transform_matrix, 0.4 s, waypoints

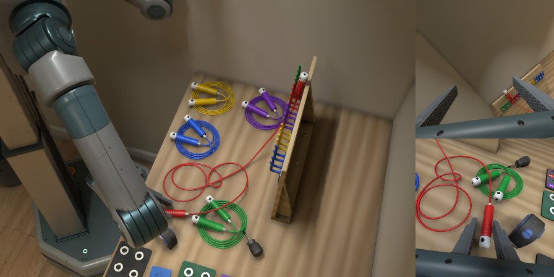R 259 -399 26, 61 -22 -76, -33 -94 0, 36. L 564 -56 641, 64 -71 -29, -75 -51 -41, 128. Camera 181 -1086 1426, 17 53 -83, 95 -31 -1
right matrix: 0.718 -0.328 0.614 0.259 -0.248 -0.945 -0.215 -0.399 0.651 0.002 -0.759 0.026; gripper: 0.036
left matrix: -0.143 -0.752 0.643 0.564 -0.488 -0.512 -0.707 -0.056 0.861 -0.415 -0.294 0.641; gripper: 0.128

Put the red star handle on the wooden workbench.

right matrix: 0.716 -0.334 0.613 0.267 -0.255 -0.942 -0.216 -0.396 0.650 -0.002 -0.760 0.077
left matrix: -0.144 -0.752 0.644 0.564 -0.487 -0.512 -0.707 -0.055 0.862 -0.415 -0.292 0.641
